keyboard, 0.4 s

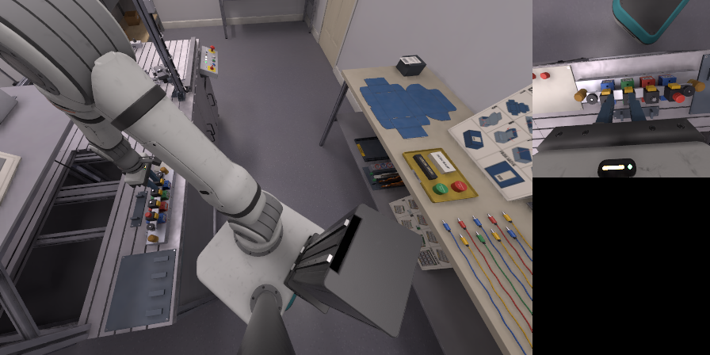R -432 612 315, 0 100 -1, 14 -1 -99, 25. Base. Camera 734, 0 87 49, 100 0 0

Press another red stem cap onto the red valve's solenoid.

> d3 f18 w94
